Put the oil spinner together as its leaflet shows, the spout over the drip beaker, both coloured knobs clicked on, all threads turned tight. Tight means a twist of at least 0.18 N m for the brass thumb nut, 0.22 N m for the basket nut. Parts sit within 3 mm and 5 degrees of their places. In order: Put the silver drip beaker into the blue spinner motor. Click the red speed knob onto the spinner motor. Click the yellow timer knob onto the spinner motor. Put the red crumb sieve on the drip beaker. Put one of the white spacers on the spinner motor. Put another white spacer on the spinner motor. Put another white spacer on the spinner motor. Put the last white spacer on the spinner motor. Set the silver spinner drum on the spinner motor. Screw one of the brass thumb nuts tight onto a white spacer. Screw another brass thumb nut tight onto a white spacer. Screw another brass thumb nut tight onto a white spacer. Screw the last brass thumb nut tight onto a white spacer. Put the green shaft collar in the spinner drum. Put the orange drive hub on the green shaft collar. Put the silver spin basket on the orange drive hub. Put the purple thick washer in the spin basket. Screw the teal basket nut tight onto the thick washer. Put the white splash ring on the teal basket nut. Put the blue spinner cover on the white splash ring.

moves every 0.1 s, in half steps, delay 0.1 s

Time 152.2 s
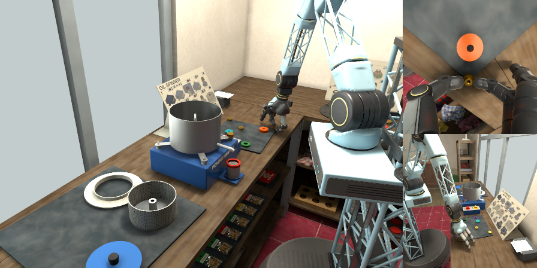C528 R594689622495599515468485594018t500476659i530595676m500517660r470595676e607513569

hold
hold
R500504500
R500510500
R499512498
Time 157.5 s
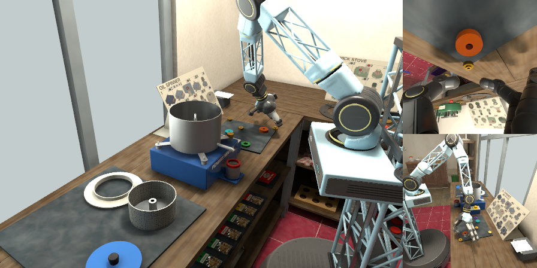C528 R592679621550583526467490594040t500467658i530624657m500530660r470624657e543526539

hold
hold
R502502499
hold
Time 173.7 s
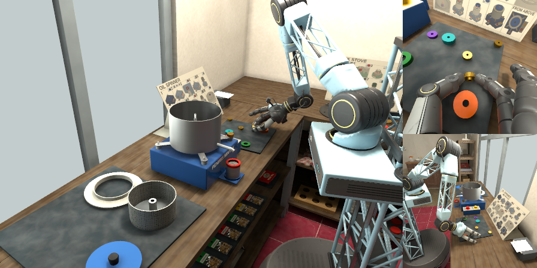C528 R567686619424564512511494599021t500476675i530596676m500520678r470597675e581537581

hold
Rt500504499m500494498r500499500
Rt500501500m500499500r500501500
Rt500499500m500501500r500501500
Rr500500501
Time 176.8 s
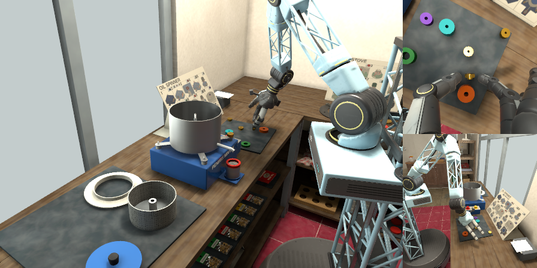C528 R566678618469595508508494600036t500469676i530624657m500529678r470624657e568516554

R489498500498500455500e428514448
R490500502497500456500e410532447
R490502502497500456500e401546446
R489502500497498451500e394560445
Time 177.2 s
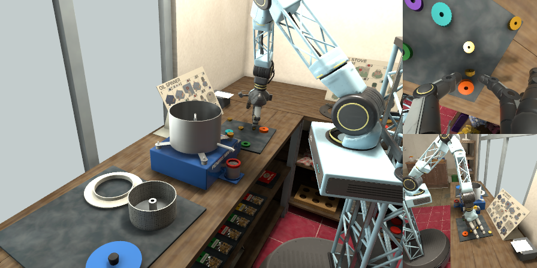C528 R565677618503600506506494600036t500469676i530624657m500529678r470624657e550520541

R489502500496498445500e388576445
R487502501494500440500e389592449
R487504501494500435500e399604462
R487504501494500429500e413612478
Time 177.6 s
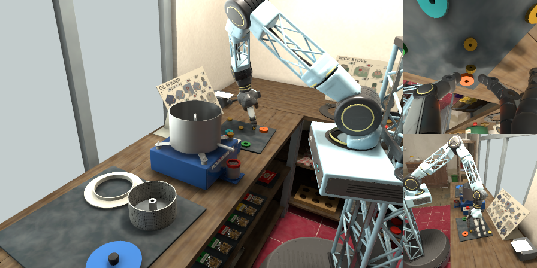C528 R564677619537593502504496600036t500469676i530624657m500529678r470624657e534532533

R489504500495498437500e435598495
R494504502499498461500e465560500
R501500502500500485500
R502500499
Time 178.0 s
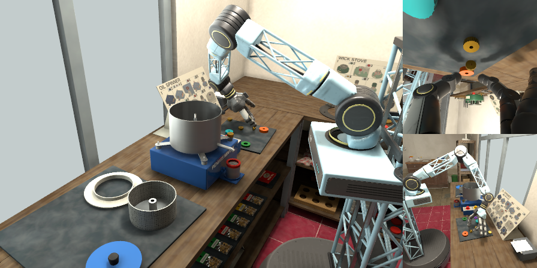C528 R563677619566575501502497600036t500469676i530624657m500529678r470624657e521549531

hold
hold
hold
R501514502
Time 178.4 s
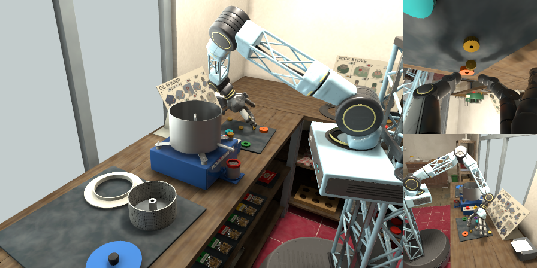C528 R563677619567574501502497600036t500469676i530624657m500529678r470624657e521550531

R501526502
R500532504499498498500
R500530504
R501528502
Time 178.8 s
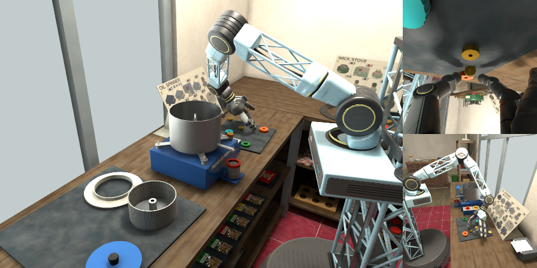C528 R563683619567574501501498600036t500469676i530624657m500529678r470624657e520553532

R502522499
R502512499
R500506500501500502500
hold
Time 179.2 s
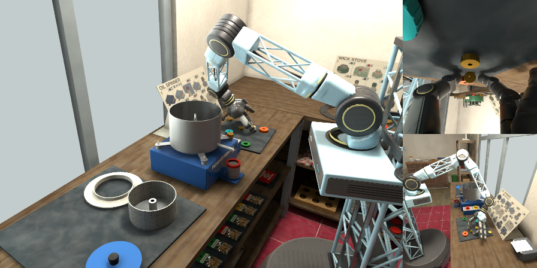C528 R563686619567574501501498600036t500469676i530624657m500529678r470624657e519557534

hold
R500504500
R500502500t500501500m500499500
R500500500t500505500m500495500
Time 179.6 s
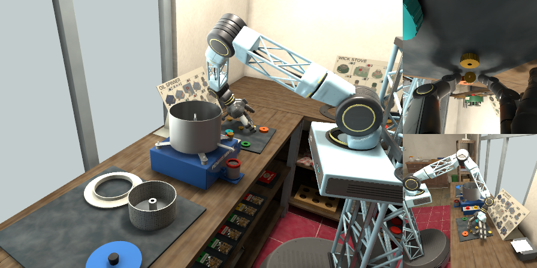C528 R563686620567574501501498600036t500469676i530624657m500529678r470624657e519556534

Rt500508500m500492500
Rt500511500m500489500
Rt500502499i500499501m500497499
Rt500505498i500495504m500492497r500497503
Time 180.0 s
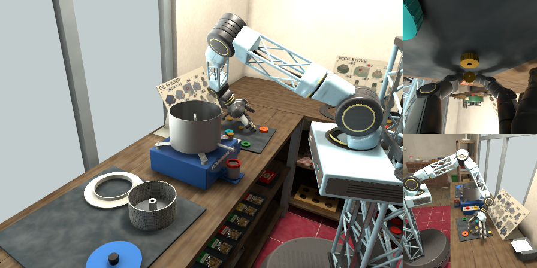C528 R563686620567574501501498600023t500475676i530624657m500522678r470624657e519556534

Rt500509497i500493506m500486494r500493506
Ri500492506m500486495r500493506
Rt500510497i500492506m500485495r500492506
Rt500509497i500492506m500487495r500492506
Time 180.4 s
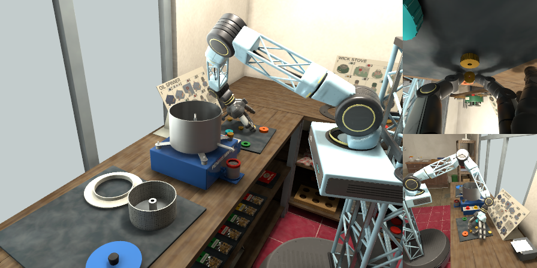C528 R563686620567574501501498600021t500476675i530617663m500520677r470618663e519556534

Rt500507497i500492505m500489496r500492506
Rt500506498i500492505m500491497r500492505
Rt500503499i500492505m500495499r500492505
Ri500492505
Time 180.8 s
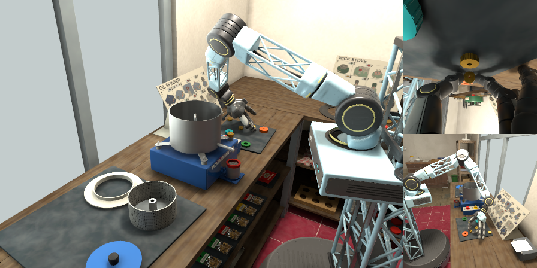C528 R563686620567574501501497600021t500476675i530607669m500520677r470608670e519556534

Ri500492504r500494503
R500498500i500493503m500494498
R500484500
R501468497499500503500t500505499i500496502m500492497r500496502
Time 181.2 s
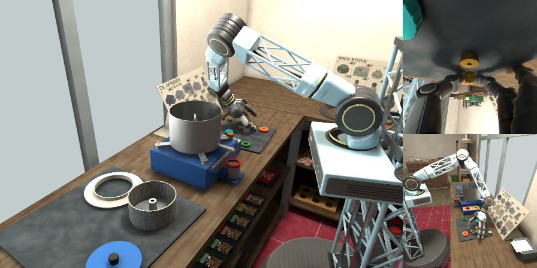C528 R563685620567574501501497600022t500476675i530599674m500521678r470601673e519555533

R502468499501498517500t500506498i500497502m500490496r500495502
R504480500501498532500t500505498m500492497r500495502
R507490501501500543500t500504499m500494498
R506494500501500549500t500505498m500492497
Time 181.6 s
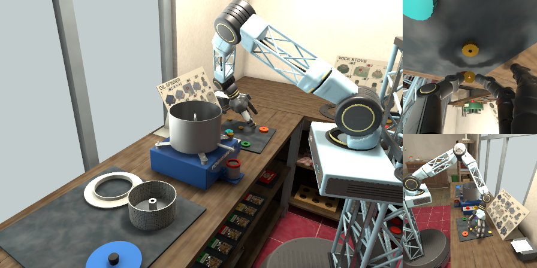C528 R563681619555584502501497600022t500476675i530596676m500521677r470596675e525545534

R508492499500500552500t500507498i500499500m500490497e609398543
R508492499500498552500t500508498m500488496r500499501e609414541
R508496499502498547500t500509497m500487495e602430541
R508498499503500542500t500510497m500485495e600444542
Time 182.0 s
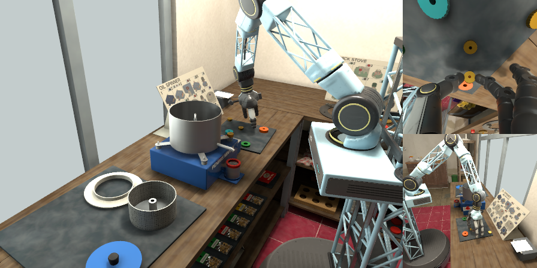C528 R564680619518598503500497600021t500476675i530595676m500521677r470595676e551522544

R508498499502500540500e599454545
R506500500501500539500m500484494e599464545
R506500500500500535500e597470546
R506500500499500533500e596478546
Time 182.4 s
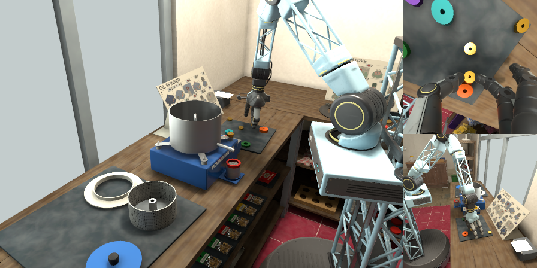C528 R565680619492600504501496600021t500476675i530595676m500520677r470595676e570514553

R506500500501498534500e595484545
R506502500501498534500e590492544
R506502500501500534500e583500543
R506502500501500539500e578508545
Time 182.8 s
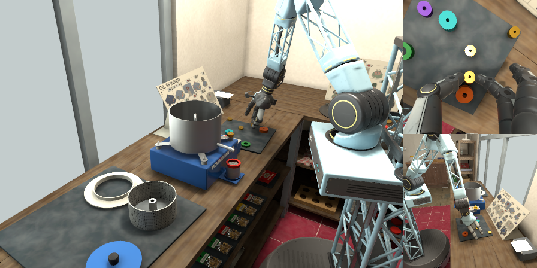C528 R565681619469595504501496600021t500476675i530595676m500520677r470595676e587512561

R506504500501498543500e567520550
R505506502502498547500e565532557
R505510502502500547500
R505516502501500534500e567540556
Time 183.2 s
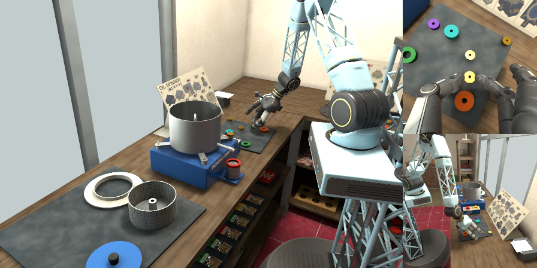C528 R565682618442581505501495600021t500476675i530595676m500520677r470595677e601517572

R503522501501500517500e544534542
R500520500
Rt500508498i500499501m500487496r500499500
Rt500504499m500493498
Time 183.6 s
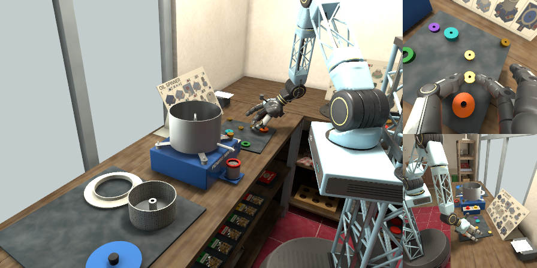C528 R566685619436577505502495600021t500476675i530595676m500520677r470595677e606522577

Ri500501500m500494498r500501499
Ri500502499r500503499
R499504498
R499508498i500502499r500502499
R500510500
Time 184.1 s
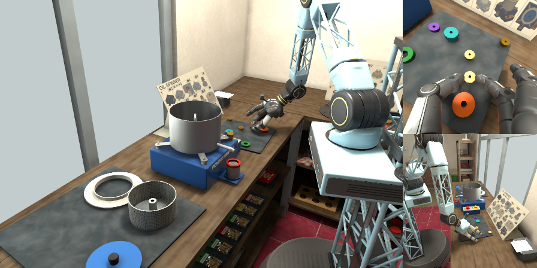C528 R566685618436577505502495600022t500476676i530596676m500521678r470597676e606522578

R501510502
R500500500t500505498m500491497
Ri500499500r500499500
Rr500498501
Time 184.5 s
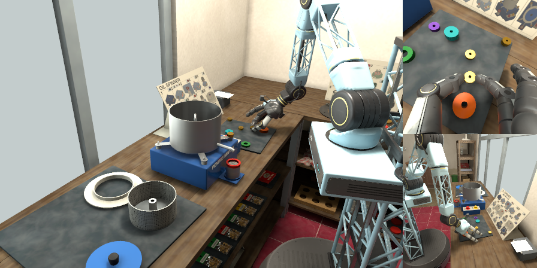C528 R566686618436577505502495600022t500476675i530597675m500521678r470597675e607523579

Ri500498501
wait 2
Rt500503499m500494498
Rt500501500i500501500m500499500
Rt500499500m500501500
